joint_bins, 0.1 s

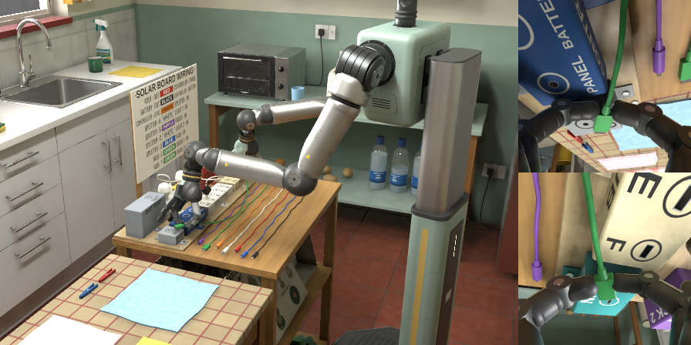R joints 44 -7 -40 46 -22 -83 21, 664 -32 48, 21 -26 -94, 81 58 2, 10, tips 0 -14 127, 23 79 145, 0 13 130, -23 81 144. L joints 13 20 4 83 -7 -96 -8, 530 479 49, -3 34 -94, -99 11 7, 9, tips 0 15 130, 23 -90 139, 0 -12 130, -23 -88 140. Torso joints 851. Base. Camera -689 1783 947, 54 -76 -37, -81 -58 1

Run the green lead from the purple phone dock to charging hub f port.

128 128 131 134 126 122 128 0 128 128 128 128 128 128 128 128 128 128 128 128 129 128 130 132 127 123 126 0 128 128 128 128 131 130 128 127 130 128 129 129 128 128 128 128
